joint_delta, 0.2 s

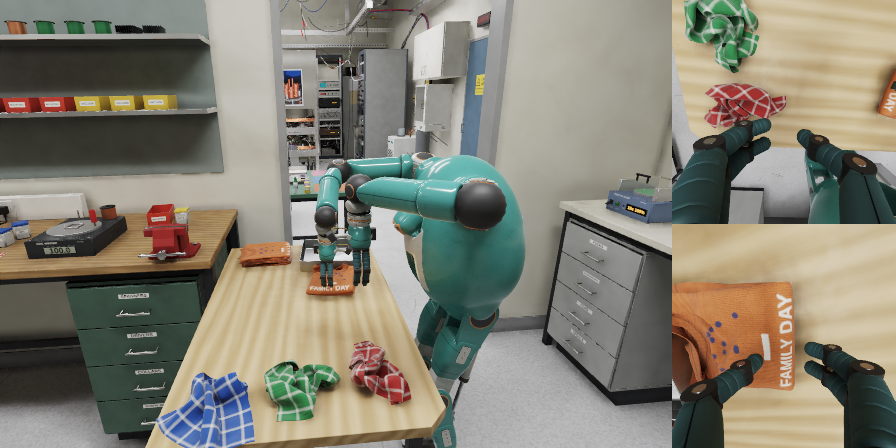R joints 96 27 -90 89 92 -81 3, 417 -8 70, -3 -15 -99, 20 97 -15, 45, tips 0 -32 146, 12 30 147, -12 30 147. L joints 89 89 -71 125 -77 85 -34, 359 286 219, 0 -1 -100, 0 -100 1, 28, tips 0 23 146, 12 -22 147, -12 -22 147. Torso joints 482. Base. Camera 501 1178 668, -9 -94 -32, -99 10 -2

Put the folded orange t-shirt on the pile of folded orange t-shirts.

R499498499496497502499501t500500500i500500500m500501500 L499509502505505502497501t500500500i500500500m500500500
